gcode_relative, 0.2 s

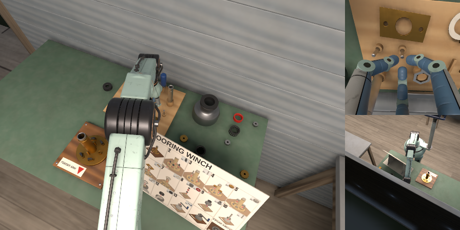R 607 238 86, 1 0 -100, 44 90 1, 15, tips 0 -16 147, 14 8 147, -13 7 147. Base. Camera 144 -37 867, 48 18 -86, 40 -92 4

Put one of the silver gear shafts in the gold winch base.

G91 G1 X0.6 Y0.1 Z-19.0 A-0.6 B0.4 C-0.5 S17.8
